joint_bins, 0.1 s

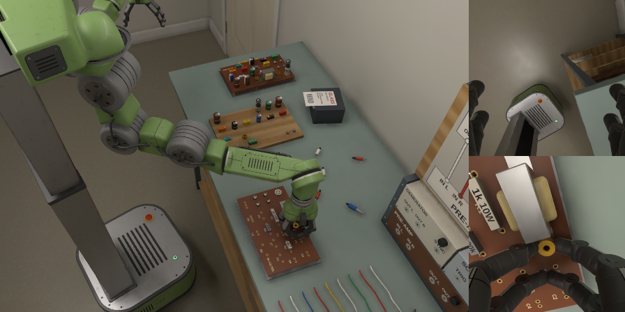R joints 49 0 73 16 30 -107 18, 387 -573 43, -4 -7 -100, 84 -54 0, 11, tips 19 -13 145, 18 14 146, -18 5 142, -18 -5 142. L joints 35 -11 93 29 121 146 -130, 441 446 191, 0 0 -100, 80 -60 0, 126, tips 18 74 147, 18 -74 147, -18 -74 147, -18 74 147. Torso joints 786. Base. Camera -103 -962 1124, 36 52 -77, 82 -58 -1

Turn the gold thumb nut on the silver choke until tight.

128 127 128 130 131 123 154 0 128 123 130 128 135 130 128 133 130 128 123 130 128 129 130 126 127 130 127 255 128 128 128 128 128 128 128 128 128 128 128 128 125 128 128 128
